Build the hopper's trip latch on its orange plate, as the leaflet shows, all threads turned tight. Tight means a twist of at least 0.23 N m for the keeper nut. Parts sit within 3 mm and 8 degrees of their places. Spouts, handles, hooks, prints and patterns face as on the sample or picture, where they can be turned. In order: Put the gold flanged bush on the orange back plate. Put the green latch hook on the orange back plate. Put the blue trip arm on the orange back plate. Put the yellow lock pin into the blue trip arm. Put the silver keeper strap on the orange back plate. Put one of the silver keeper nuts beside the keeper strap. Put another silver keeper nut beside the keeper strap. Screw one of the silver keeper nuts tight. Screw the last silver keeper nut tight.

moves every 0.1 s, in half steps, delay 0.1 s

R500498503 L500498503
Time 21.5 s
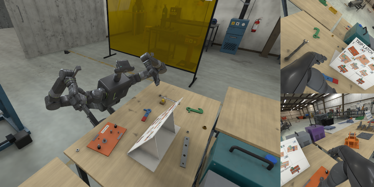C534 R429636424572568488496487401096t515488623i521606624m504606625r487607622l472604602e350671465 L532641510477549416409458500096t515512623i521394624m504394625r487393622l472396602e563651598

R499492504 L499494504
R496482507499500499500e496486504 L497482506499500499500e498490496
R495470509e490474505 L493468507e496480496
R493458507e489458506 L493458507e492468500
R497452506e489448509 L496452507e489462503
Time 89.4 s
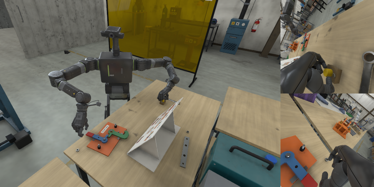C534 R419682406504599490497490401021t517522607i517573608m506544572r490540563l478540557e354632485 L564698518511595471594500534014t517474606i517434608m506456574r490460566l479461559e576640613

R418488478481472510500m500500501r500500502l500500502 Lt501497500i501505500
R418496478479472511500m500500501 Lt501496500i501505500
R418502478481472512500l500500501 Lt500499500i500501500
R419502476482474511500 Lt500499499i500503498r500500499l500500499
R424502477482476511500 L500500500t500496498i501505497m500500497r500500497l500500497
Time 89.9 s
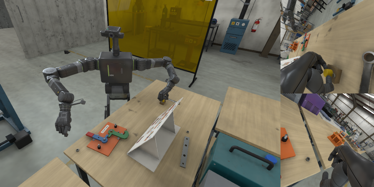C534 R397680399499596472525473407020t517522607i517572608m506544574r490541566l479539560e340633496 L564698518511595471594500534010t517472607i518438608m506456574r490460566l479461559e576640613

R435500482485478511500 Lt500494497i501507496
R453498487489486509500e484492518 Li501506497m500500497r500500497
R475498491493492505500 Lt500494498i501508497m500500497r500500497l501499498
R493500496 Lm500500497l501499498
Lm500500497r500500497l501499498
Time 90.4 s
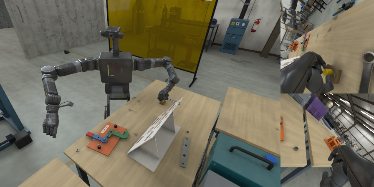C534 R384680395497592462540466415020t516522607i517572608m506544574r490540566l479539560e337632500 L564698518511595471594500534008t517470606i518438608m506456570r490460562l479460556e576640613

Lm500500497r500500497l500500498
hold
Lm500500497r500499497l500500498
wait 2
R501502499 Lm500499498r499499499l500499499
hold
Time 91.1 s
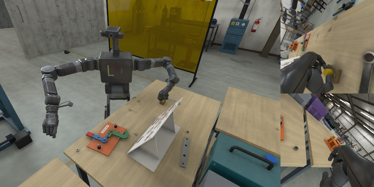C534 R384680395497593462540466415020t516522607i517572608m506544574r490540566l479539560e337632500 L564698518511595471594500534008t517470607i518438608m507456564r490459557l479459552e576640613

hold
Lr500498499l500499499
hold
L499496499
L499492499
L499482499
L499466499
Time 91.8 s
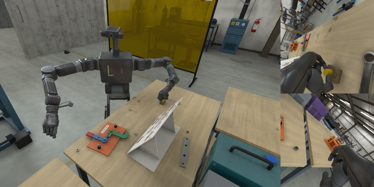C534 R385680394497593462540466415020t516522607i517572608m506544574r490540566l479539560e337632500 L564696518511595471594500534008t517470607i518438608m506455563r490457556l478458551e576640613

L487452488
L469446472
L448448453e529496456
L433454437
L422466428
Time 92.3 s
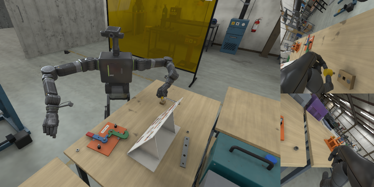C534 R384680395497592462540466415020t516522607i517572608m506544574r490540566l479539560e337632500 L556684511511595471594499534008t517470607i518438608m506455563r490457556l478458551e582638604

L420484428
L418492429
L420498431
L418498429
L418498429
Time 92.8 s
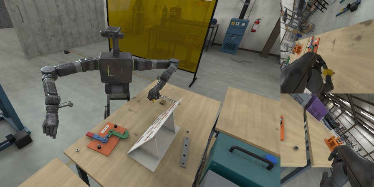C534 R385680394497593462540466415020t516522607i517572608m506544574r490540566l479539560e337632500 L535681492511595472594499534008t517470607i518438608m506455563r490457556l478458551e591632574

L420498428
L421500429e492480374
L420500428
L420498431
L420498431
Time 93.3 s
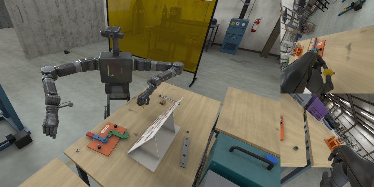C534 R384681394497593462540466415020t516522607i517572608m506544574r490540566l479539560e337632500 L513681472511595472594499534008t517470607i518438608m506455563r490457556l478458551e587627540

L423498431
L423498431e443484398
L421498432
L420496431
L423498431
